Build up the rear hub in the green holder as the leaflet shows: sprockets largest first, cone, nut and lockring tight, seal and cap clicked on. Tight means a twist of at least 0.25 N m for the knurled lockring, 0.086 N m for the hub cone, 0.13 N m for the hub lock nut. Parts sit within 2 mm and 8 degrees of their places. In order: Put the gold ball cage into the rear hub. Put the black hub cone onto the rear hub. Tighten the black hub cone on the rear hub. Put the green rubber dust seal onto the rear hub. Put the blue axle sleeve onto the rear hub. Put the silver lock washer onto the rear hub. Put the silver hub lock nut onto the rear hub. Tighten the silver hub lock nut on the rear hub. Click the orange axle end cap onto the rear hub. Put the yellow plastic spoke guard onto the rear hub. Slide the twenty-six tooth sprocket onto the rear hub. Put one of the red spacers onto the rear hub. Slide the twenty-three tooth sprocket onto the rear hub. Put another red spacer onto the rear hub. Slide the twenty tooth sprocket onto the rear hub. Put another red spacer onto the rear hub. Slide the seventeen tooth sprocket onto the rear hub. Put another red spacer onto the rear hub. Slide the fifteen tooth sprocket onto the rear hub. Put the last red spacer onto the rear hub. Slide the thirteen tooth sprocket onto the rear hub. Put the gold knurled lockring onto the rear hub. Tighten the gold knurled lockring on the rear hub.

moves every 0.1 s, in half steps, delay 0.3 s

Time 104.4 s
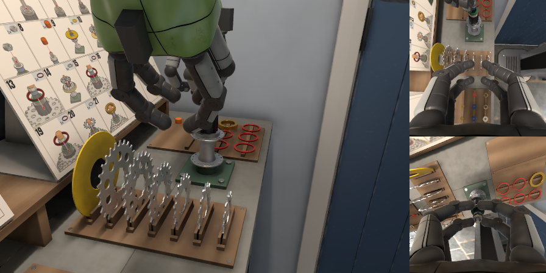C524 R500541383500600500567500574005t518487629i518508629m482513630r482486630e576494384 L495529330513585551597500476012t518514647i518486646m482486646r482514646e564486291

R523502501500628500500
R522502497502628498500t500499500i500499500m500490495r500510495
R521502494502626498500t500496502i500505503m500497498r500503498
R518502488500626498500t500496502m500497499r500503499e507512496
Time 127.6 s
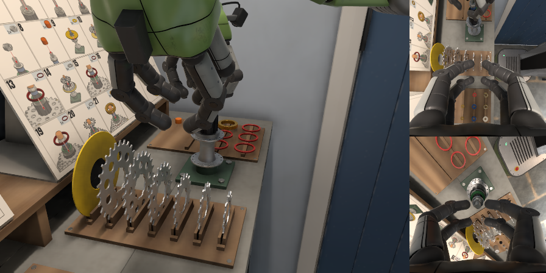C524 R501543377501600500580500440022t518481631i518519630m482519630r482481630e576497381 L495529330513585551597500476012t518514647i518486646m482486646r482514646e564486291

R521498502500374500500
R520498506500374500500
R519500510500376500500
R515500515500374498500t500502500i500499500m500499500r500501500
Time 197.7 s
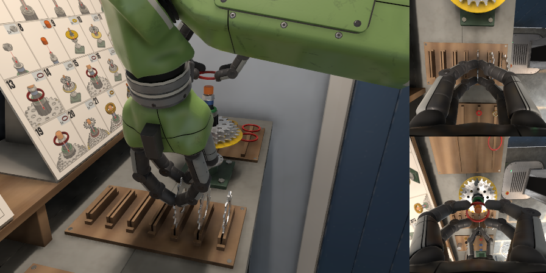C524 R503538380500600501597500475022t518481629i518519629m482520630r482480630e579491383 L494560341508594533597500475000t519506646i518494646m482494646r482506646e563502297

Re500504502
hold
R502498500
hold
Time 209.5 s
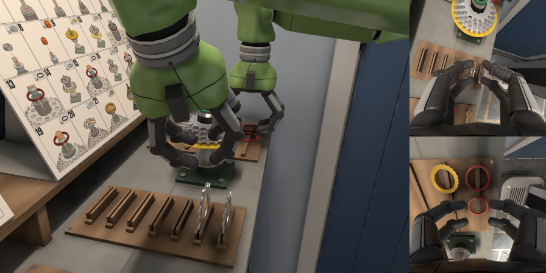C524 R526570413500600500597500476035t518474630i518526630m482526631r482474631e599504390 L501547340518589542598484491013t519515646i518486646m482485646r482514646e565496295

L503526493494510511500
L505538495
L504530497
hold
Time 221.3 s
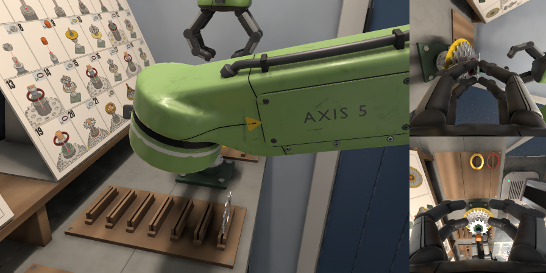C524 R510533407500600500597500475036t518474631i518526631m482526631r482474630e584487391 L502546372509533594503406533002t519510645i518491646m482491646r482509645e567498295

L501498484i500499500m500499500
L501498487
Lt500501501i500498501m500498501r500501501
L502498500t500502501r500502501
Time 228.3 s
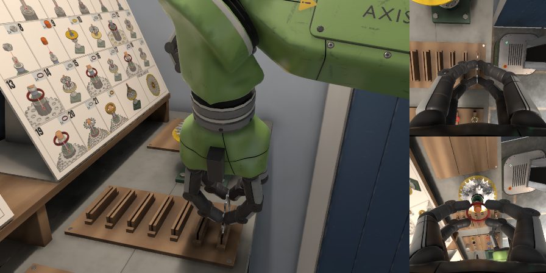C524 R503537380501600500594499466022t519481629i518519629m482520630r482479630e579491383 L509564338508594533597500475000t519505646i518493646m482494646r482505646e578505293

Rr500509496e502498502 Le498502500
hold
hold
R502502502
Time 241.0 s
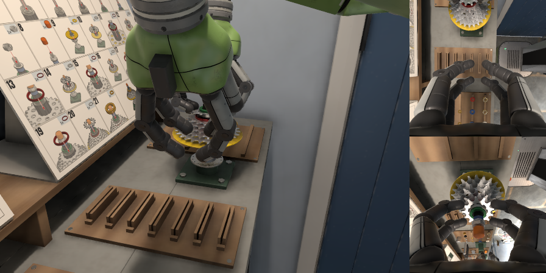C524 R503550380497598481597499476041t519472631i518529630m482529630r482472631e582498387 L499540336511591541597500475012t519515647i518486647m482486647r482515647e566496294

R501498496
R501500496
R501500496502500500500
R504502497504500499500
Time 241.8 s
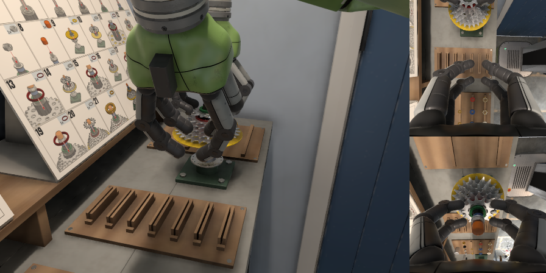C524 R503550380500600497597500476041t519472631i518528630m482529631r482472631e580496384 L498540336511591541597500475012t519515647i518486647m482486647r482515647e566496294

R502506500500488500500
R504506499500478500500
R504506499500494500500
R504502499500518500500
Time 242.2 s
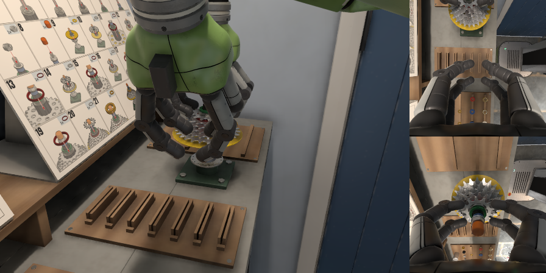C524 R503550380500600500598501479041t519472630i518529630m482529631r482472631e580496383 L499540336511591541597500475012t519515647i518486647m482486647r482515647e566496294

R504504501500532500500
R502504502500530500500
R502504502500510500500
R502504500500490498500t500503499i500496499m500495499r500505498
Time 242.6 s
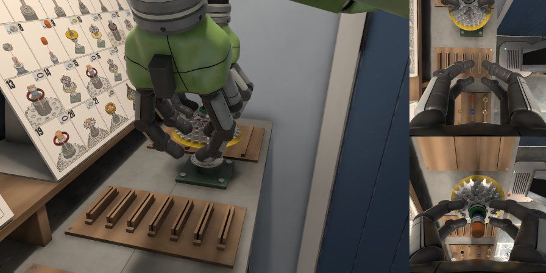C524 R503551380499600501596501472041t519471631i518528630m482529630r482472631e580497383 L499540336511591541597500475012t519515647i518486647m482486647r482515647e566496294

R502502498500486500500t500501500i500499500m500498500r500502500
R504500499500494500500t500499500i500501500m500500501r500500501
R504500499t500498500i500502500m500501500r500499500
Rt500497500i500503500m500502500r500498500
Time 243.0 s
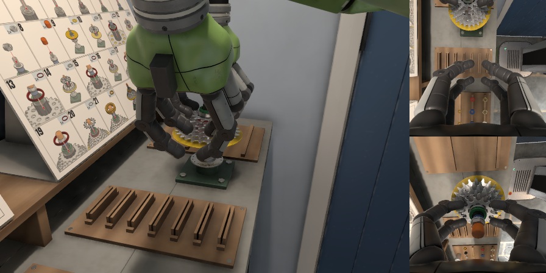C524 R503551380500600500597500476041t519472631i518528630m482530630r482471630e580497383 L499540336511591541597500475012t519515647i518486647m482486647r482515647e566496294

Rt500497500m500503501r500498500
R502500500r500498500
Rm500501500
hold
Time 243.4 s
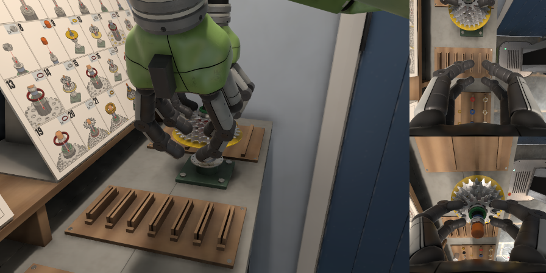C524 R503551380500600500597500476047t519468631i518531630m482532631r482469631e580497383 L498540336511591541597500475012t519515647i518486647m482486647r482515647e566496294

R502494502r500499500
R502468502i500501500
R504442507
R508432527
R515440550t500502500i500497500m500497500r500503500
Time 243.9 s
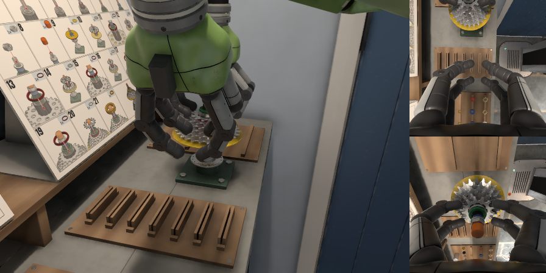C524 R503547380500600500597500476048t519468631i518532630m482532631r482468630e580496383 L498540336511591541597500475012t519515647i518486647m482486647r482515647e566496294

R522456575t500501500i500498499m500497499
R525472593t500504499i500494498m500494498r500506498
R527502601500500498500t500499500i500500501m500499500r500501500e515490532
R525526601t500503499i500495500m500496500r500504499e506492517 Le496508501
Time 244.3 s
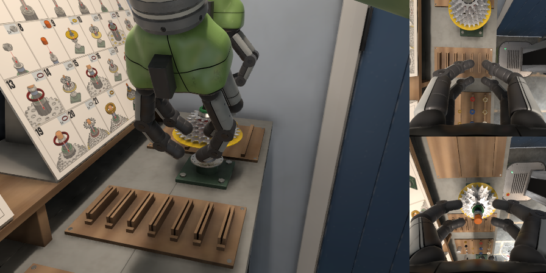C524 R506537389499600500597501476045t519469631i518530630m482530631r482470631e582490386 L499540336511591541597500475012t519515647i518486647m482486647r482515647e566496294

R527542599t500501500i500501501m500501501r500499501
R525550593r500499501
R524556587
R521568579
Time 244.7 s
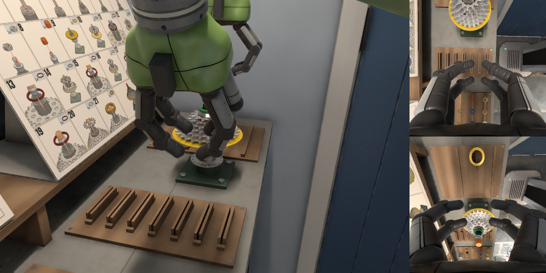C524 R511541410500600499597499476040t519471630i518527630m482527630r482473630e585490392 L499540336511591541597500475012t519515647i518486647m482486647r482515647e566497294

R517582562
R513592542
R507584525
R505566513
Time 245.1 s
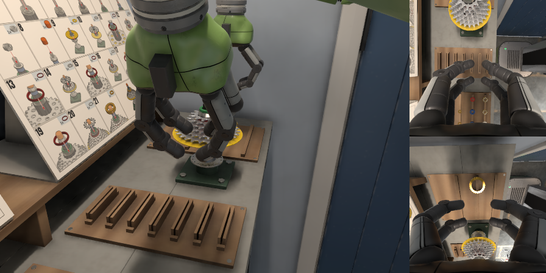C524 R515555426501600499597499476041t519471630i518529630m482528630r482472631e586495397 L499540336511591541597500475012t519515647i518486647m482486647r482515647e566497294

R503536504
R502514500
hold
hold
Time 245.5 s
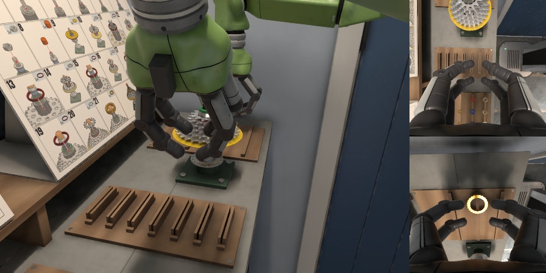C524 R516569430501600499597499476041t519471630i518529630m482528630r482472631e586500398 L498540336511591541597500475012t519515647i518486647m482486647r482515647e566497294

R502506498
R502516498
R502524498
R502524500t500503500i500498500m500498500r500503500
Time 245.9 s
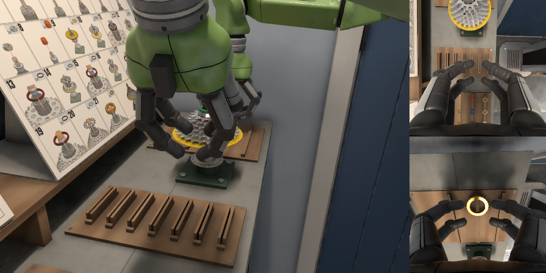C524 R516569429500600500597500476041t519471630i518529630m482528630r482472631e586501398 L499540336511591541597500475012t519515647i518486647m482486647r482515647e566497294

R502518500500500502500t500509500i500492500m500492500r500509500
R502510500t500512500i500488500m500488500r500512500
Ri500488500m500489500r500511500
Rt500496500i500499500m500499500r500501499
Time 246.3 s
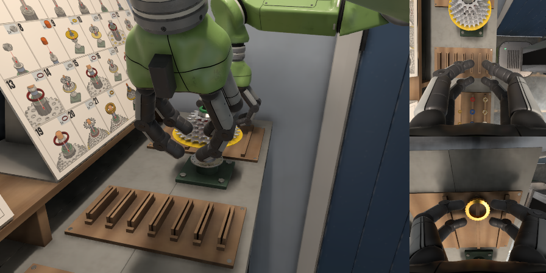C524 R516574429500600500597500476036t519474630i518527630m482526630r482474631e586502398 L498540336511591541597500475012t519515647i518486647m482486647r482515647e566497294

Rt500499497i500493496m500492495r500507495
Rt500504495i500487492m500486492r500514491
Rt500509495i500483491m500483491r500519490
Rt500507497i500486493m500486493r500517492
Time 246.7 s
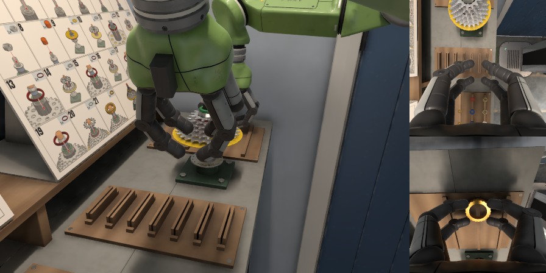C524 R516574429499600500597501476030t519477630i518522630m482523631r482476631e586502398 L499540336511591541597500475012t519515647i518486647m482486647r482515647e566497294

Rt500508496i500485492m500484492r500519491
Ri500484492
Rr500520490
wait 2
R502494500
R502486498500498500500
R501460496500480500500
R500434490500460500500
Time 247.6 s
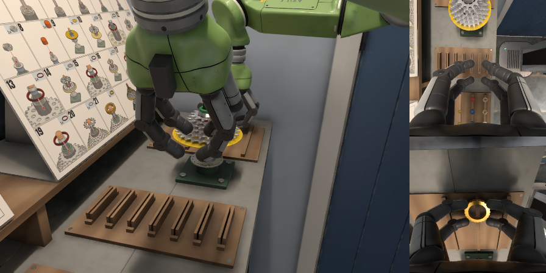C524 R516574429500600500597500476029t519477629i518522630m482522630r482476631e586502398 L498540336511591541597500475012t519515647i518486647m482486647r482515647e566497294

R496420478500450500500
R493426469500448498500
R493442467500444498500
R493458467500440498500
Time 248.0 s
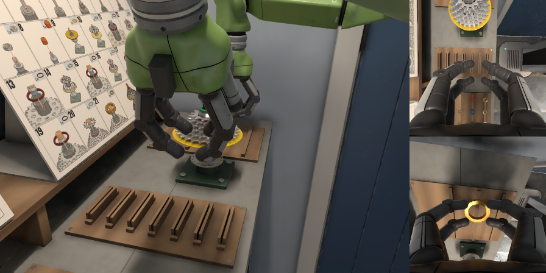C524 R515563427499600500600501497029t519477629i518522630m482522630r482476631e587499397 L499540336511591541597500475012t519515647i518486647m482486647r482515647e566497294

R492464463500440500500
R491458455500440500500
R487444439500436500500
R484434426500430500500
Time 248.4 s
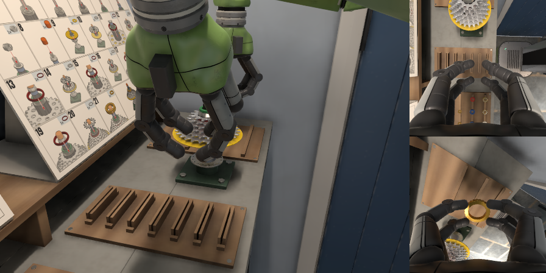C524 R514554421500600500593500537029t519477629i518522630m482522630r482476631e587494395 L498540336511591541597500475012t519515647i518486647m482486647r482515647e566497294

R484432424500428498500
R483438430500430498500e482474483 Le498498500
R486450442498432500500e483490485 Le498496500
R489464449498434500500e485488487
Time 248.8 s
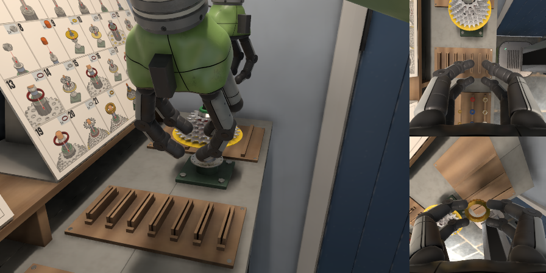C524 R510542407500600501565500576029t519477629i518522630m482522630r482476631e586487391 L499540336511591541597500475012t519515647i518486647m482486647r482515647e566497294

R488472441500430500500e482488483
R484476432500424500500e479486480
R486486431500426498500e481492479
R488492441498430500500
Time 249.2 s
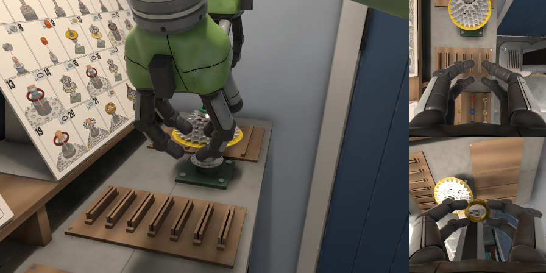C524 R507533395500600501522500598029t519477629i518522630m482522630r482476631e583485387 L498540336511591541597500475012t519515647i518486647m482486647r482515647e566496294

R493504455498438500500
R493512467498444500500
R497532478500454500500
R500550490500462500500e501514496
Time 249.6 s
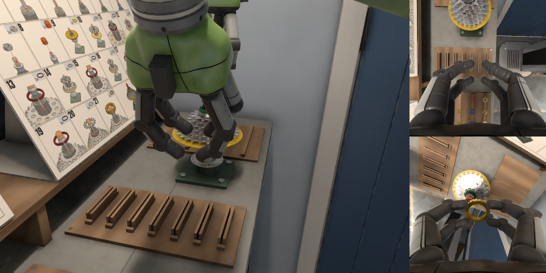C524 R504532383500600500473500596029t519477629i518522630m482522630r482476631e580483384 L498541336511591541597500475012t519515647i518486647m482486647r482515647e566496294

R501556496500468500500e504516499
R502552500498472500500e502514502
R502532500498482502500
hold
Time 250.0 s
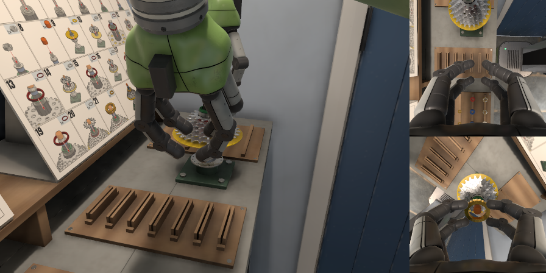C524 R503541380501600500446500584029t519477629i518522630m482522630r482476631e580485383 L499540336511591541597500475012t519515647i518486647m482486647r482515647e566496294

R502500500
hold
hold
R502500502
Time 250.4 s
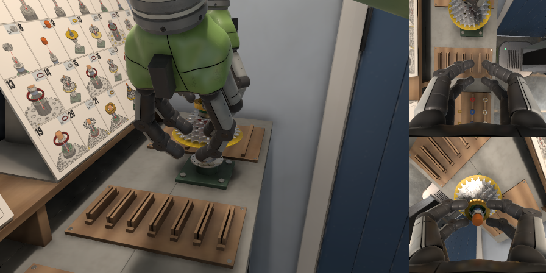C524 R503545380500600500439500579029t519477629i518522630m482522630r482476631e580486383 L499540336511591541597500475012t519515647i518486647m482486647r482515647e566496294

R502502502
R502504502
R502506502
R502506500
R502506500
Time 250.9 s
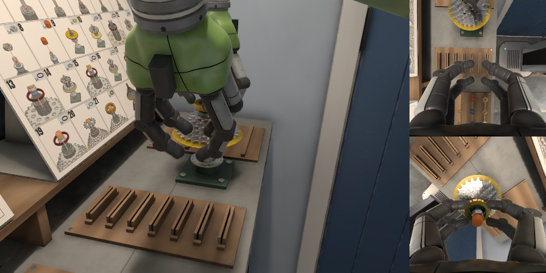C524 R503546380500600500439500579029t519477629i518522630m482522630r482476631e580487383 L498540336511591541597500475012t519515647i518486647m482486647r482515647e566496294

R502506500
R502508502
hold
hold
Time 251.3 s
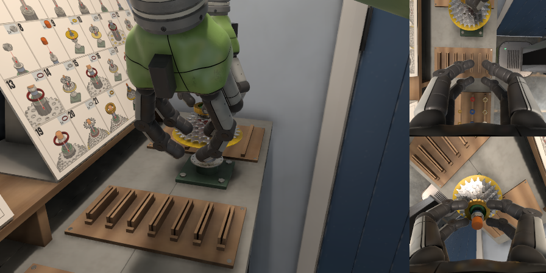C524 R503547380500600500439500579029t519477629i518522630m482522630r482476631e580487383 L499540336511591541597500475012t519515647i518486647m482486647r482515647e566496294

hold
R504508501500548500500
R504506501500598500500
R504506501500624500500
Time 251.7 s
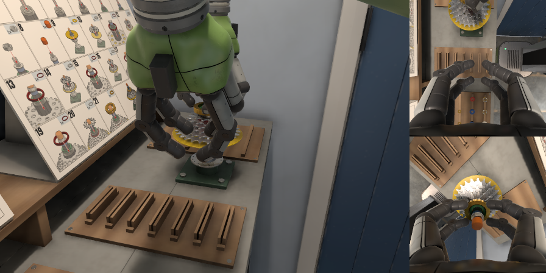C524 R503547380500600500439500580029t519477629i518522630m482522630r482476631e580487383 L499540336511591541597500475012t519515647i518486647m482486647r482515647e566496294

R502500500500626500500
R502500500500626502500
R502500500500626502500
R504500499500626500500
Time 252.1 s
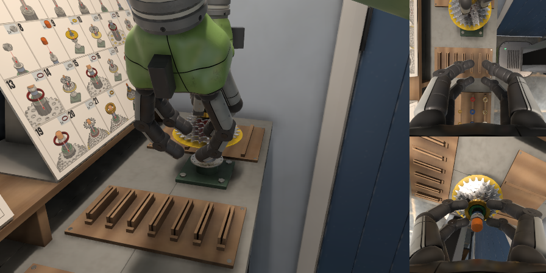C524 R503548380500600500511500599029t519478629i518522630m482522630r482477631e580491383 L498540336511591541597500475012t519515647i518486647m482486647r482515647e566496294

R504500499500626500500t499507497i501484492m501484492r501520490
R504500499500626500500i501484492m501484492r501520490
R504500499500624500500
R504500499500624500500i501484492m501484492r501520490
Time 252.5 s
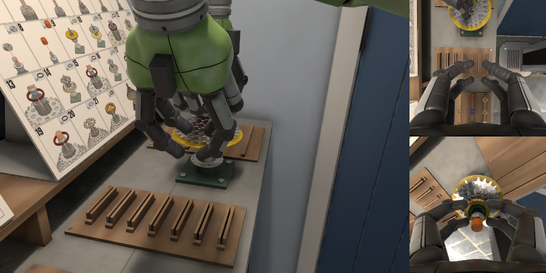C524 R503548380500600500584500554029t519477630i518522630m482522630r482477631e580495383 L498540336511591541597500475012t519515647i518486647m482486647r482515647e566496294

R502500500500626500500i501484492m501484492r501520490
R502500500500626498500i501484492m501484492r501520490
R502500500500626498500i501484492m501484492r501520490
R502500500500626500500i501484492m501484492r501520490
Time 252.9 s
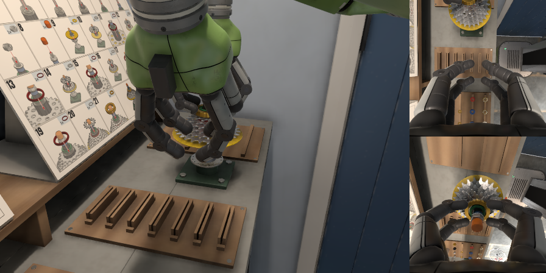C524 R503548380499600500595501470029t519477630i518522630m482522630r482477631e580500383 L498540336511591541597500475012t519515647i518486647m482486647r482515647e566496294

R502500500500626500500i501484492m501484492r501520490
R502500500498626500500i501484492m501484492r501520490
R502500500498626500500i501484492m501484492r501520490
R502500500498624500500i501484492m501484492r501520490
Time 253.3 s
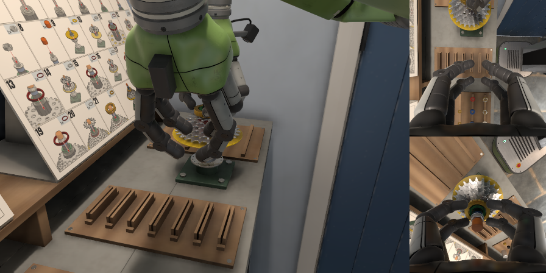C524 R503548380500600501537501407029t519477630i518522630m482522630r482477631e579503383 L498540336511591541597500475012t519515647i518486647m482486647r482515647e566496294

R502500500500624500500i501484492m501483492r501520490
R502500500500626500500i501484492m501483492r501520490
R502500500498626500500i501484491m501483491r501520489e496508501
R502500500498624502500i501484491m501484491r501520489
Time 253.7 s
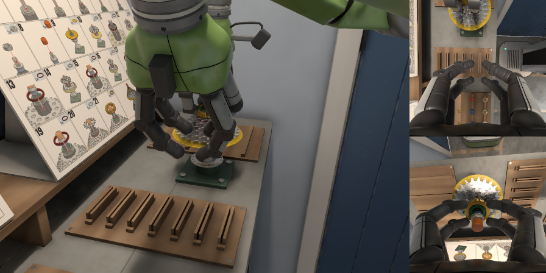C524 R503548380500600501442501419029t519477630i518522630m482522631r482477631e578506383 L498540336511591541597500475012t519515647i518486647m482486647r482515647e566496294

R502502500500618500500t500506497i501488494m501487494r501515492
R502500500500582500500t500502499i500495498m500495498r500506498
R502500500500542500500t500499500i500501500m500501500r500499500
Rt500498500
